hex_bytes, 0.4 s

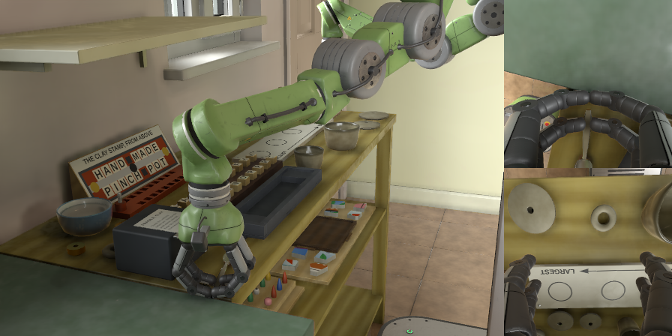R 223 353 1706, 0 100 0, -40 0 -92, 126, tips 18 -74 147, 18 74 147, -18 74 147, -18 -74 147. L -70 454 789, 0 100 0, -99 0 16, 0, tips 18 7 130, 18 -6 130, -18 -10 130, -18 10 130. Base. Camera 453, -1 31 95, 100 3 0

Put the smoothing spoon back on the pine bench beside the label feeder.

8008008008008008000008008008008008008008008008008008008007FB7FF811800800800E3580088381C80076D81680079781280087B815800800800
